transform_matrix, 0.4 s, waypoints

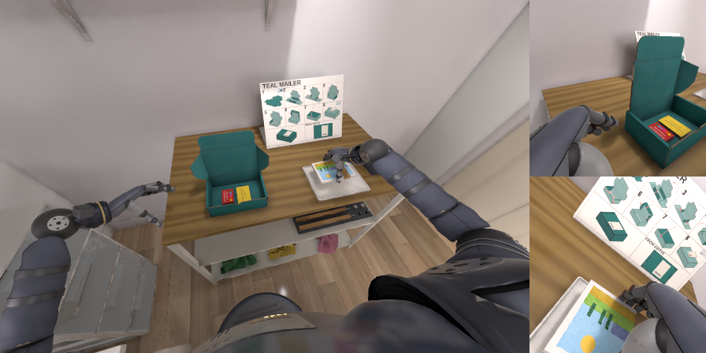R 533 -406 886, 3 0 -100, 100 -2 3, 96, tips 15 -10 123, 21 106 124, 4 106 125, -13 106 121, -27 98 105. L 483 217 936, -7 -68 -73, -94 29 -17, 96, tips 15 12 123, 21 -104 125, 4 -106 125, -13 -107 122, -28 -105 102. Base. Head -14 50. Camera 125 -19 1423, 62 -16 -77, -24 -97 0
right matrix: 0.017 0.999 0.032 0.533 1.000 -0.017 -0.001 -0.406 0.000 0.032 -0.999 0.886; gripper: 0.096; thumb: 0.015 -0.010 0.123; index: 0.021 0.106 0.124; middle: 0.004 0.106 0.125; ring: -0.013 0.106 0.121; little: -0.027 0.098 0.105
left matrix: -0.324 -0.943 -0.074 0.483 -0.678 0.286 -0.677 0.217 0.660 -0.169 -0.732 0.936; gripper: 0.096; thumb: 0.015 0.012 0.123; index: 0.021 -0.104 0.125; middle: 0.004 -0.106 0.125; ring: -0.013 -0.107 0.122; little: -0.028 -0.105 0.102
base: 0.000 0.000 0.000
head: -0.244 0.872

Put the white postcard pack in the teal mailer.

right matrix: 0.028 0.995 0.097 0.486 1.000 -0.027 -0.004 -0.278 -0.002 0.097 -0.995 0.933; gripper: 0.086; thumb: 0.013 0.012 0.128; index: 0.021 0.098 0.126; middle: 0.004 0.096 0.126; ring: -0.012 0.101 0.123; little: -0.028 0.101 0.104
left matrix: -0.324 -0.943 -0.074 0.483 -0.678 0.286 -0.677 0.218 0.660 -0.169 -0.732 0.936; index: 0.021 -0.106 0.125; middle: 0.004 -0.106 0.126; ring: -0.013 -0.107 0.121
